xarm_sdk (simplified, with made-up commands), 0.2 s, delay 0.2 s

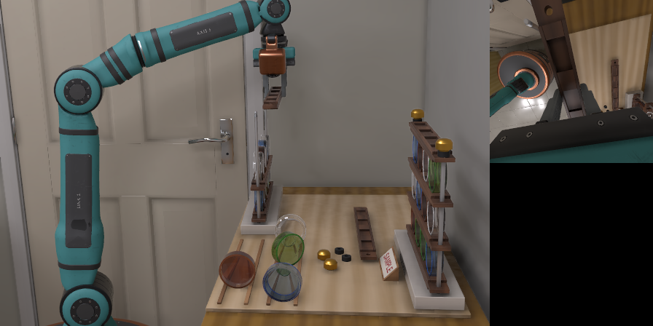R 550 255 338, 1 0 -100, 97 22 1, 35. Camera 1047 -1423 560, -32 92 -23, 95 33 -3
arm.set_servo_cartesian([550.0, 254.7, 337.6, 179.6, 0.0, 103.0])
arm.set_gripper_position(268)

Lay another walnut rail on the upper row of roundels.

arm.set_servo_cartesian([514.5, 247.5, 345.1, 180.2, 0.0, 103.5])
arm.set_gripper_position(5)
